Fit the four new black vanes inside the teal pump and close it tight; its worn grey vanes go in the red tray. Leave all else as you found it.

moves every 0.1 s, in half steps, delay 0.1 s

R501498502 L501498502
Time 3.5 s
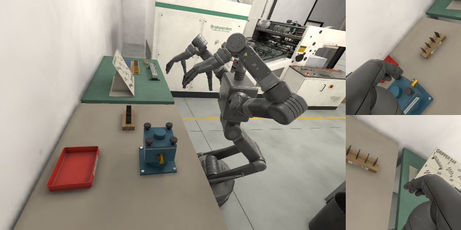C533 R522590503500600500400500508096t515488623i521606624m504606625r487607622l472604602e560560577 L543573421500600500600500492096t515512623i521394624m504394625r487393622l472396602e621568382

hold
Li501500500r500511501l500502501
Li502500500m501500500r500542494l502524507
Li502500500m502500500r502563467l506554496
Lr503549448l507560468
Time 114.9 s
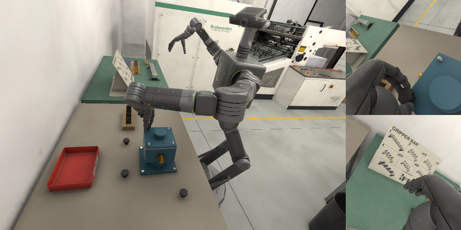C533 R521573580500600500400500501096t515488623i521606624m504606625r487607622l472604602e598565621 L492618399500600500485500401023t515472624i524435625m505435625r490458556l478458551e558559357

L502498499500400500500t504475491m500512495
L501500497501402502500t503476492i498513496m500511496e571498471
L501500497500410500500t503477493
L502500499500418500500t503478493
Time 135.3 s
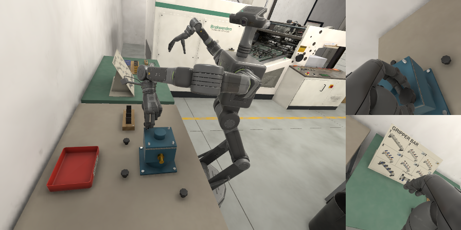C533 R521573580500600500400500501096t515488623i521606624m504606625r487607622l472604602e599565621 L492616399500600500462500593024t515474624i524435625m506436625r489457556l478459551e540548375

L502476499m500507497e505480503
L501486497t501485496e501488504
hold
hold
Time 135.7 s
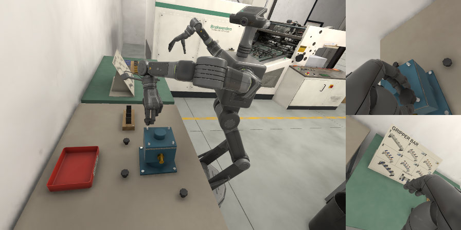C533 R521573580500600500400500501096t515488623i521606624m504606625r487607622l472604602e599565621 L493611399500600500462500593024t514475624i524436626m506436625r490457556l478458551e541544376

L503496497
L510486486500508500500
L520474471500518500500
L540470441500534500500
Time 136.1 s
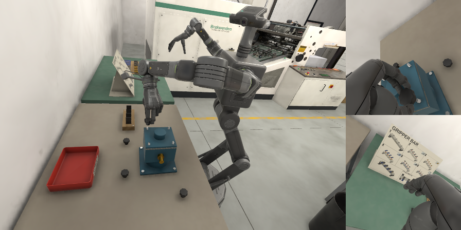C533 R521573580500600500400500501096t515488623i521606624m504606625r487607622l472604602e599565621 L493610398500600500465500594024t514475624i524436626m506436625r490457556l478458551e543543374

L560472416500550500500t502484495
L573484398500562500500
L579496391500568500500t502482495i498509497m500508497
L576514396500566500500t502480494i498510496m500510496
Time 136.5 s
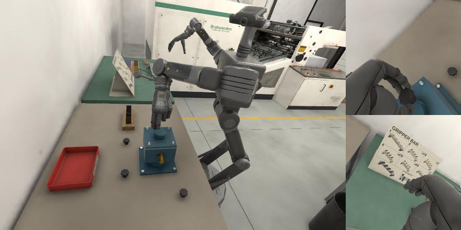C533 R521573580500600500400500501096t515488623i521606624m504606625r487607622l472604602e599565621 L504605382500600500499500600024t514475624i524436626m506436625r490457556l478458551e564545357

L569528407499562498500t502479494i498511496
L564548411499562498500
L565566406498562501500e675624510
L569580401498562501500e677594535
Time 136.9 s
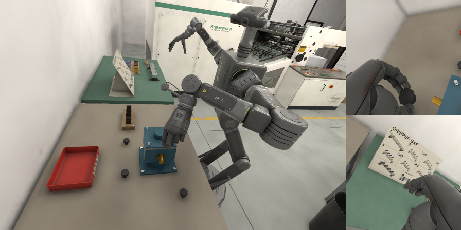C533 R522572579500600500400500501096t515488623i521606624m504606625r487607622l472604602e599565621 L520611361500600501546499589024t514475624i524436625m506436625r490457556l478458551e600571345

L576590394497564499500e661568552
L574602395500564500500e629546556
L566608404500560500500e590528547
L554608418498550501500e551514530
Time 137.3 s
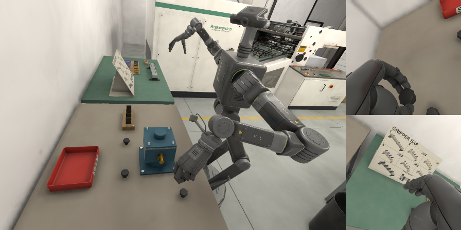C533 R522572580500600500400500501096t515488623i521606624m504606625r487607622l472604602e599565621 L535630339501600501581499558024t514475624i524436625m506436625r490457556l478458551e633587354

L535600445499534503500
L520582469501518502500
L508558487500508500500
L501534497
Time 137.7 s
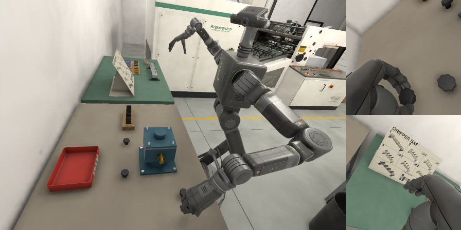C533 R522572579500600500400500501096t515488623i521606624m504606625r487607622l472604602e599565621 L544651326500600500594500534024t514475624i524436625m506436625r490457556l478458551e639589358

L499518503t502483496i499508498m500508497e499510503
L499508503t501490498i499505499m500504499
Lt500498500i500501500m500501500
L498500501t500501500i500499500m500499500
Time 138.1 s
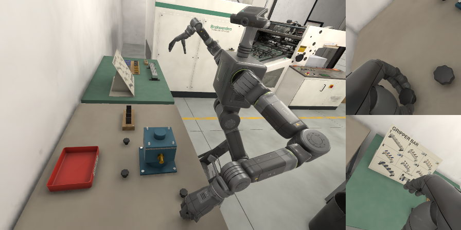C533 R522572579500600500400500501096t515488623i521606624m504606625r487607622l472604602e599565621 L544657326500600500594500533024t514475624i524436625m506436625r490457556l478458551e639590358

Lt500501500
Lt500501500i500498500m500498500
Lt500502500i500498500m500498500
Lt500507500i500491500m500491500r500501502l500501501
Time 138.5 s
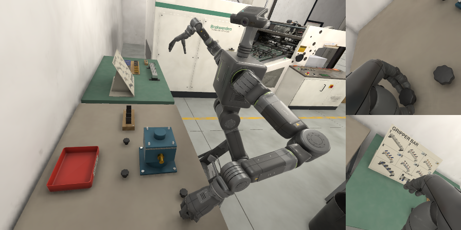C533 R522572579500600500400500501096t515488623i521606624m504606625r487607622l472604602e599565621 L544657326500600500594500533028t514477624i524434626m506434625r490457556l478458551e638590358

Lt501506500r501504504l501502505
Lt501503500r500501505l501501503
Lt501500500r500501503l501501505
Lm500499500r500499504l500500503
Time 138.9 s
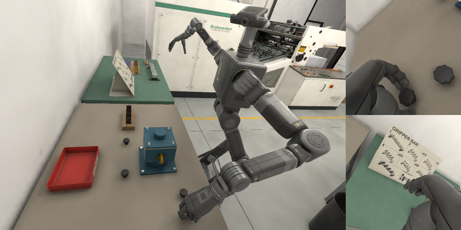C533 R522572579500600500400500501096t515488623i521606624m504606625r487607622l472604602e599565621 L544657326500600500594500533042t515483624i524426626m506426625r490460560l478460554e638590358

Lt500499500
Lr500500503l500500502
hold
Lr500500502
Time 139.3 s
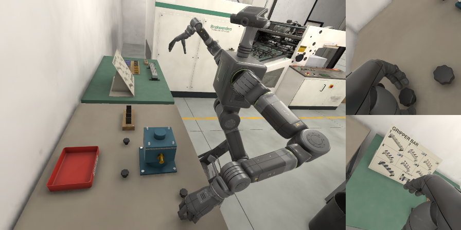C533 R522572579500600500400500501096t515488623i521606624m504606625r487607622l472604602e599565621 L544657326500600500594500533042t515482624i524425626m506425625r490459564l478460558e638590358

Lr500500502l501501501
Lr500501501
L496500501
L495500504
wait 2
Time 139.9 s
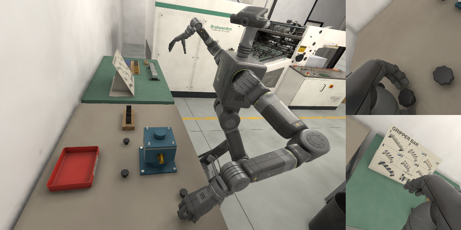C533 R522572579500600500400500501096t515488623i521606624m504606625r487607622l472604602e599565621 L544657326500600500594500533042t515482624i524425626m506425625r490460566l479461559e638590358

L498486501
L498470501
L492446509
L484424524500502500500t500503500i499497500m500497500e506488500
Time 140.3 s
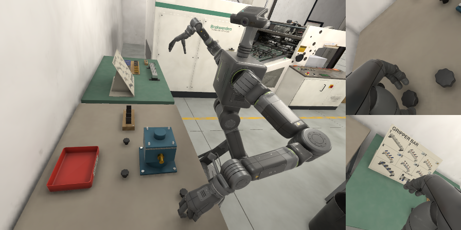C533 R522572579500600500400500501096t515488623i521606624m504606625r487607622l472604602e599565621 L544653326500600500594500533042t515482624i524425626m506425625r490460566l479461559e639590358

L471406549500504500500t500508500i499492500m500492500e499488496
L456398573500504500500t500509500i500491500m500491500e486486488
L442394596499506498500e468480477
L436396608499506498500e446476469
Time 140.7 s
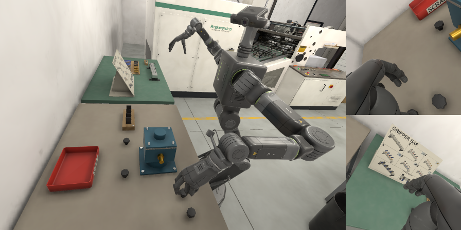C533 R522573579500600500400500501096t515488623i521606624m504606625r487607622l472604602e599565621 L537632338499600500595501531058t515489624i524417626m506417626r490460566l479461559e638587357

L431400614500506500500e426472465
L431412614502506499500e411466463
L432432616502508499500e403458465
L433456613502508499500e395448472
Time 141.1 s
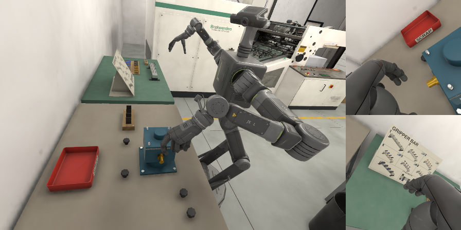C533 R522573579500600500400500501096t515488623i521606624m504606625r487607622l472604602e599564621 L522612363500600500596500526061t515491624i524416626m506415625r490460566l479461559e623580349

L437478606500506500500
L445496597502504499500
L456500573502504499500
L472504544
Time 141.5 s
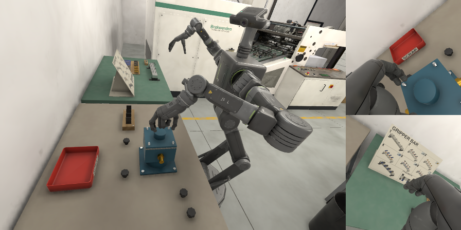C533 R521572580500600500400500501096t515488623i521606624m504606625r487607622l472604602e599565621 L510608385500600500598500522061t515491624i524416626m506415625r490460566l479461559e600569345

L488512521501502502500
L497518505
L499512498
hold
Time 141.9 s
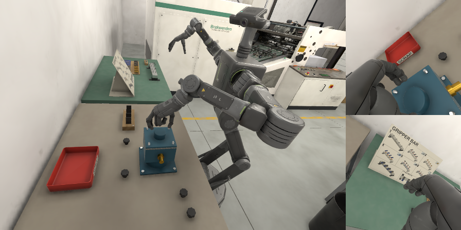C533 R521573580500600500400500501096t515488623i521606624m504606625r487607622l472604602e599565621 L507611389500600500598500521061t515491624i524416626m506415625r490460566l479461559e594567345

hold
hold
L498516501
L500532500
L499538498499500498500
